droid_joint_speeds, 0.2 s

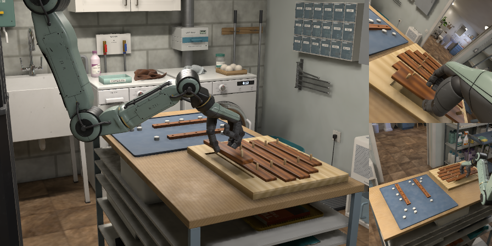R joints 23 10 110 18 -83 -27, 602 -136 84, 7 -3 -100, 99 13 7, 35, tips 19 29 148, 31 83 150, 8 83 150, -13 52 68. Torso joints 730. Base. Camera 27 -1492 568, 30 92 -27, 95 -31 0

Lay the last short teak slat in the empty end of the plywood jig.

[0.05, -0.05, -0.16, 0.00, 0.22, -0.05, 0.82, 0.000, 0.000, 0.000, 0.000, 0.000, 0.000, 0.000, 0.000, 0.000, 0.000, 0.000, 0.000, 0.000, 0.000, 0.000, 0.00]
